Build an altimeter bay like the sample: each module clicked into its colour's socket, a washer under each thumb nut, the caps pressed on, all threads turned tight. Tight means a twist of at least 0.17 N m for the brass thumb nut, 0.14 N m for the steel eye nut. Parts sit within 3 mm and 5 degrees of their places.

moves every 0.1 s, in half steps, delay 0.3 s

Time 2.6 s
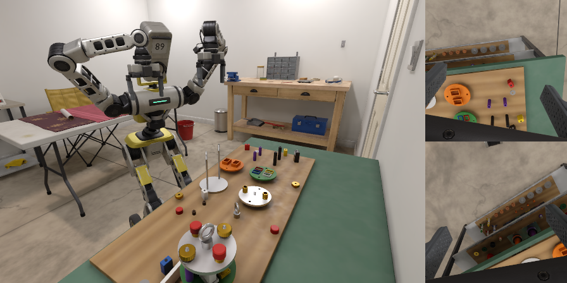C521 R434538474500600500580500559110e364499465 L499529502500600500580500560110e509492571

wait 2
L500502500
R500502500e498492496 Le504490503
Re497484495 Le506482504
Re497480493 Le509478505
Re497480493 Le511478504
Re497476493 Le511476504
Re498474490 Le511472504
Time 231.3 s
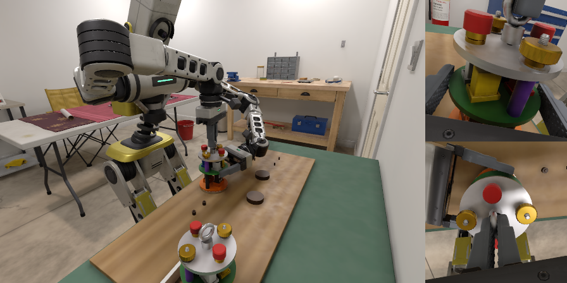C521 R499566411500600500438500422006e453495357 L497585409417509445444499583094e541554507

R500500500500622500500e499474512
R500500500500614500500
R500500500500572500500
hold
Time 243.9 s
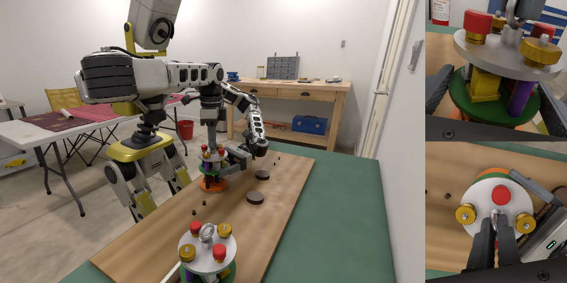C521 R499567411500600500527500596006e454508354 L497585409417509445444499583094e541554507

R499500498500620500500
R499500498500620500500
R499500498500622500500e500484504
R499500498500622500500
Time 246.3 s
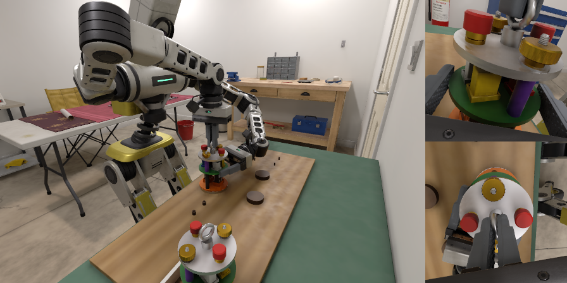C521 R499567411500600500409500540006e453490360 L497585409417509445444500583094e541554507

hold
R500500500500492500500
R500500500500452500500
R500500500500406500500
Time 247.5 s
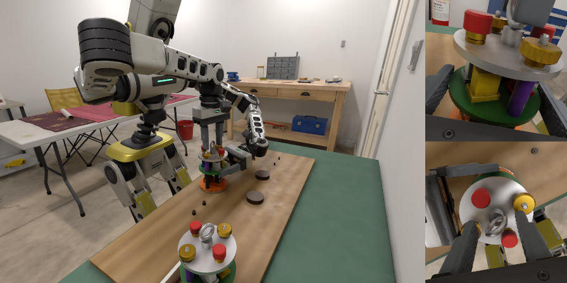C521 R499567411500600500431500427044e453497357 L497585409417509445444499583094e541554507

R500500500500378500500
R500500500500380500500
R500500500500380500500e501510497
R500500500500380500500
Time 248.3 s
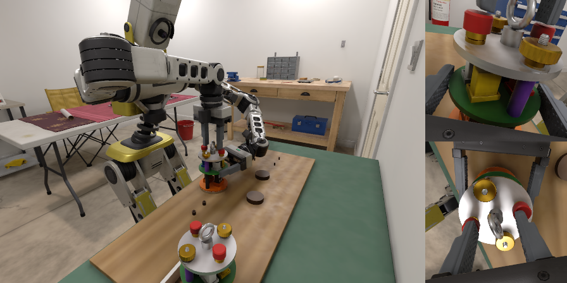C521 R499567411500600500585500447044e453503355 L497585409417509445444499583094e541554507

R500500500500380500500
R500500500500378500500
R500500500500378500500
R500500500500380500500e499504498
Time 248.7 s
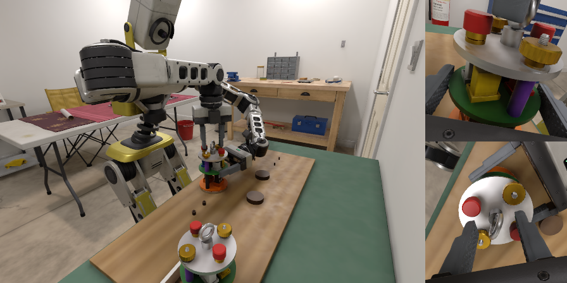C521 R499567411500600500595500532044e454505355 L497585409417509445444499583094e541554507

R500500500500380500500
R500500500498380501500
R500500500498378501500
R498500501500386500500
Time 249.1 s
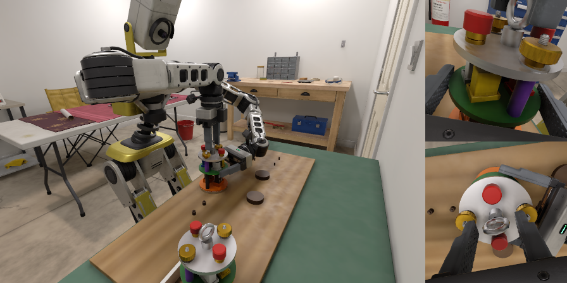C521 R499567411500600500535500594044e454508354 L497585409417509445444499583094e541554507

R498500501500428500500
R500500500500474500500
hold
hold
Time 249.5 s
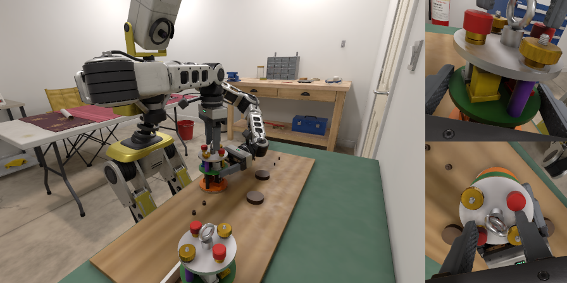C521 R499567411500600500451500587044e454510354 L497585409417509445444499583094e541554507

R500500500500500500495
hold
R500500500500500500495
hold
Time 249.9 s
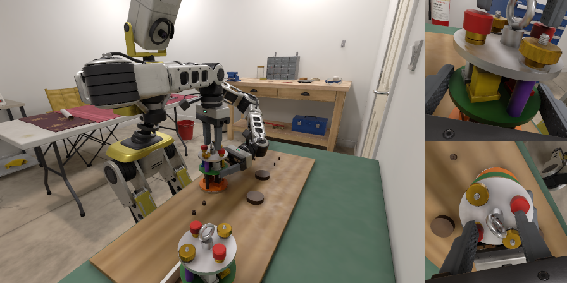C521 R499567411500600500441500581044e454511354 L497585409417509445444499583094e541554507

R500500500500500500495
hold
R500500500500500500495
hold
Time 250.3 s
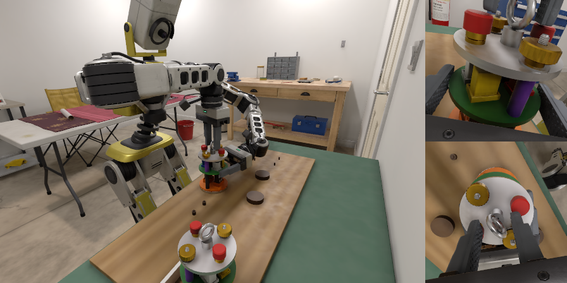C521 R499567411500600500441500581034e454511354 L497585409417509445444499583094e541554507

R498500501500500500495
hold
R500500500500500500495
hold
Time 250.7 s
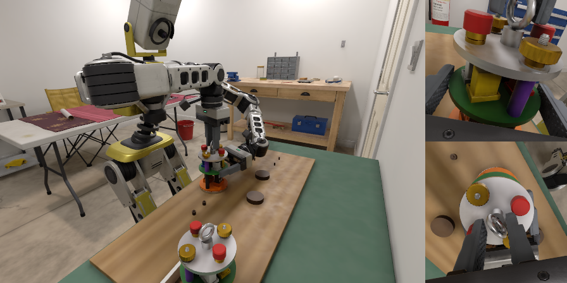C521 R499567411500600500441500580024e454511354 L497585409417509445444499583094e541554507

R501500502500500500496
hold
R500500500500500500497
hold
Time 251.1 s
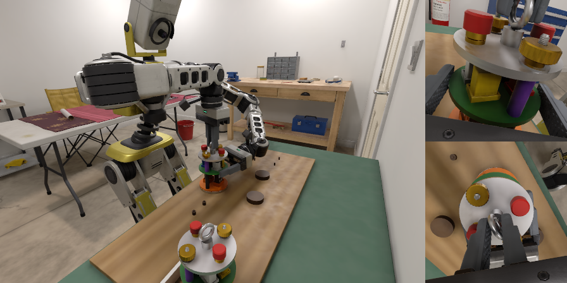C521 R499567411500600500441500580010e454511354 L497585409417509445444499583094e541554507

R500500500500500500497
hold
hold
R500498500500500500505
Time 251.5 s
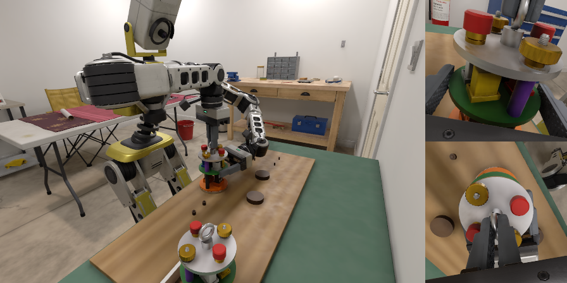C521 R499567411500600500441500580006e454511354 L497585409417509445444499583094e541554507

hold
hold
hold
hold
hold
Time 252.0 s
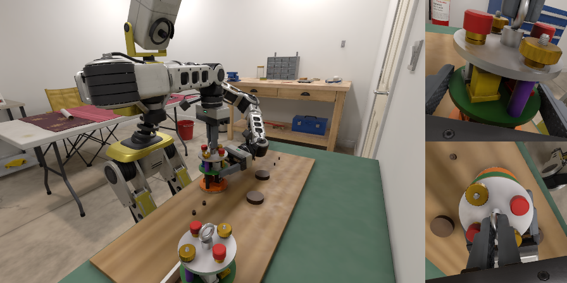C521 R499567411500600500441500581006e454511354 L497585409417509445444499583094e541554507

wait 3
R498498501500548500500e497488499
R498498501499598498500
R500498500500618500500
R500498500500620500500
R500498500500620500500e498486501
R500498500500620500500
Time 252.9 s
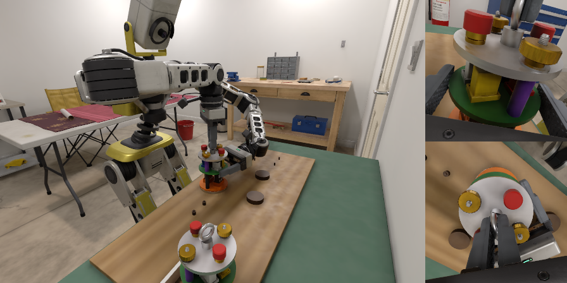C521 R499567411500600500482500598006e454509354 L497585409417509445445500583094e541554507

R500498500500620500500
R500498500500620500500
R500496500500620500500e496484500
R500496500500620500500
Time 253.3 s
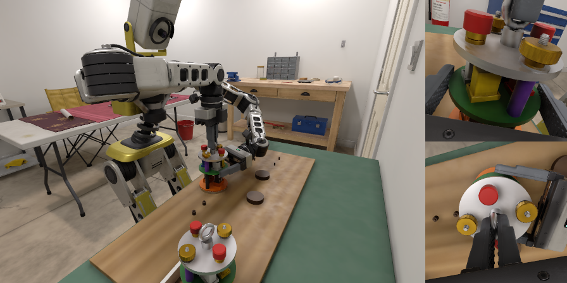C521 R499567411500600500572500569006e454507354 L497585409417509445444499583094e541554507

R498496501500620500500
R500498500500620500500
R500498500500620500500e496480502
R500498500500612500500
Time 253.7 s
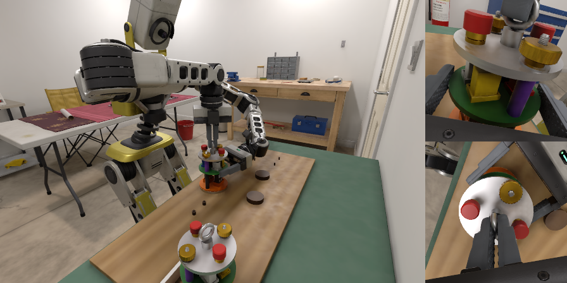C521 R499567411500600500600500500006e454505355 L497585409417509445444499583094e541554507

R500496500500572500500
R500498500500530500505
R500498500500510500505
hold
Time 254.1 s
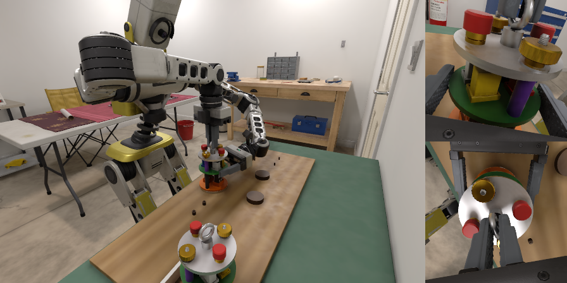C521 R499567411500600500570500429010e453502355 L497585410416509446446499584094e541554506

R500496500
hold
hold
R500498500500504500533
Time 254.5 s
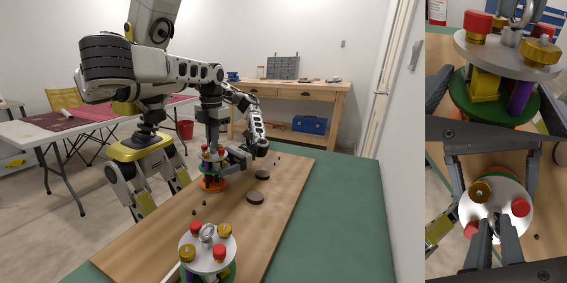C521 R499567411500600500566500425011e453502355 L497585409416509446446499584094e541554506

hold
hold
hold
hold
hold
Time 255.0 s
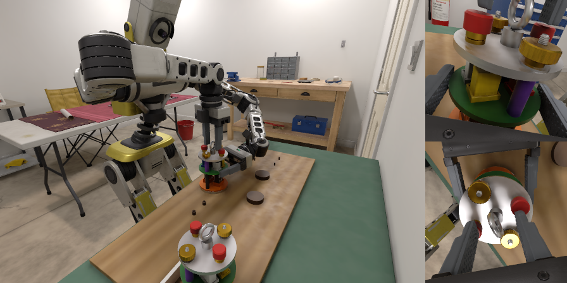C521 R499567411500600500565500424044e453502355 L497585409417509445444499583094e541554507

hold
hold
hold
R500502500
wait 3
R498476501 L500498500497500499516
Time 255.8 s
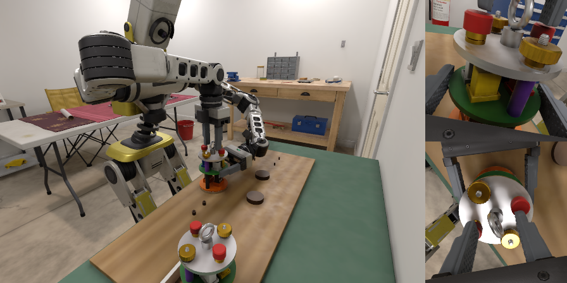C521 R499567411500600500565500424044e453502355 L497585409417509445444499583094e541554507

R496452497 L504498503
R491434480 L520498515500500500500
R479430459 L542494529
R463440436 L563488541
R453458418 L575480551
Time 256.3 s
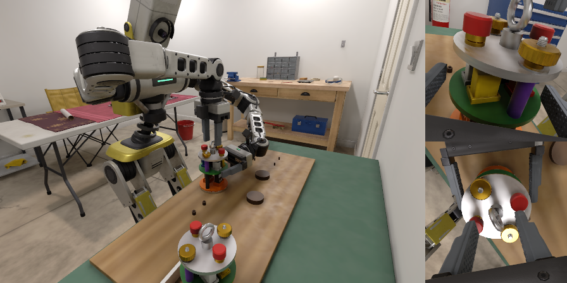C521 R498562410500600500565500424044e452499355 L497585409417509445444500583110e541554507

R449468411 L577466552
R449470411e402506471 L574452549
R448470414 L567440544500500500500
R453472418 L558434539e511456532
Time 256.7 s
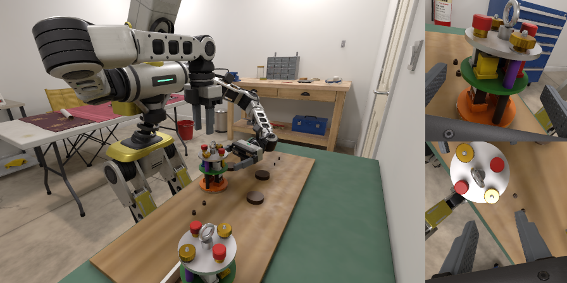C521 R490549395500600500565500424044e433497347 L511581419417509444444500583110e543549516

R464486437 L543442531
R478498457 L530456521
R491504480 L516476510
R497502493 L506492504
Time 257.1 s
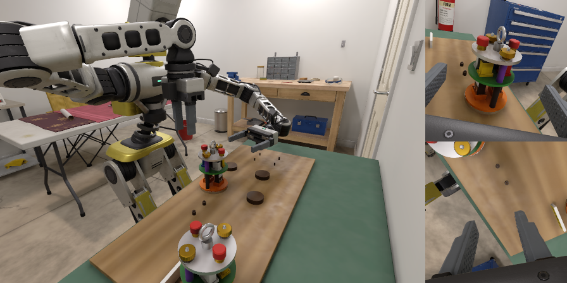C521 R481544380500600500565500424044e418499344 L524570427418509444444500583110e545542522

hold
hold
hold
hold
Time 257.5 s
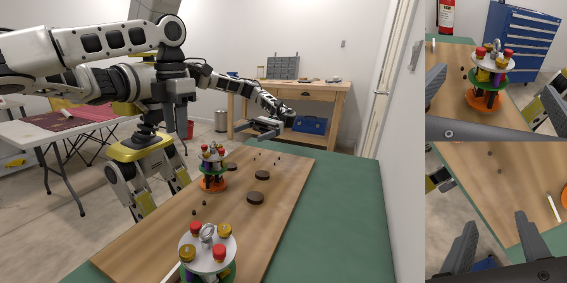C521 R478543374500600500565500424044e413501344 L528564430417509444444500583110e545539524

hold
hold
hold
hold
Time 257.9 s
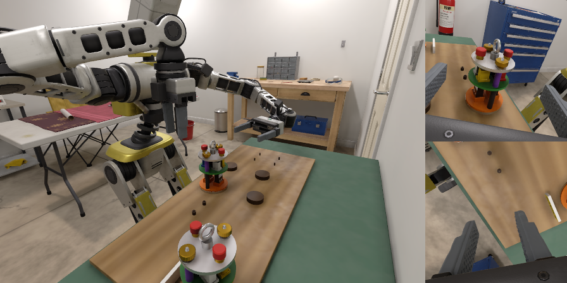C521 R478543374500600500565500424044e413501344 L528564430417509444444500583110e545539524

hold
hold
hold
hold
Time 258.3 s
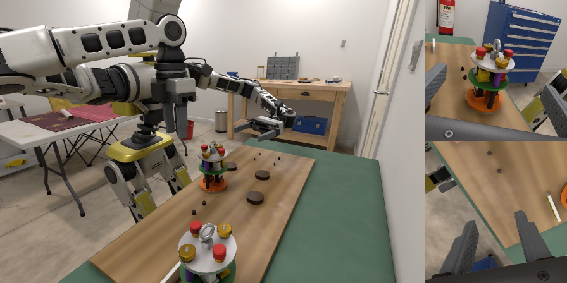C521 R478543374500600500565500424044e413501344 L528564430417509444444500583110e545539524

done
